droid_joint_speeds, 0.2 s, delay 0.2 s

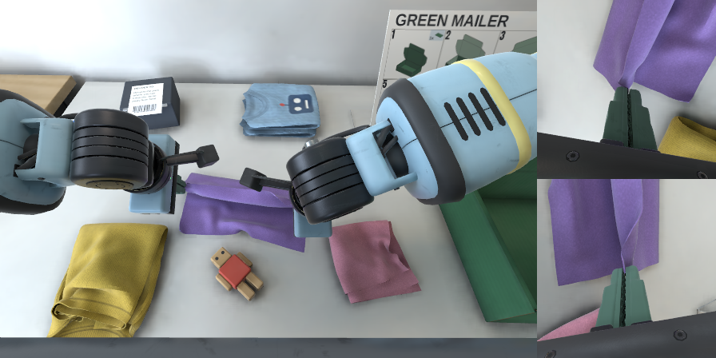R joints 133 20 -115 125 65 -73 20, 439 -59 845, 40 1 -92, 92 1 40, 2. L joints 113 45 -92 129 58 -85 -5, 470 165 856, 40 0 -92, -92 0 -40, 1. Torso joints 365. Base. Head 0 54. Camera 201 0 1256, 58 0 -81, 0 -100 0

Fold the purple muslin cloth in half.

[0.04, 0.04, 0.12, -0.30, 0.43, 0.04, -0.46, 0.95, 0.11, -0.10, 0.13, -0.40, 0.42, -0.04, -0.36, 0.99, 0.000, 0.000, 0.000, 0.00, 0.00, 0.00]
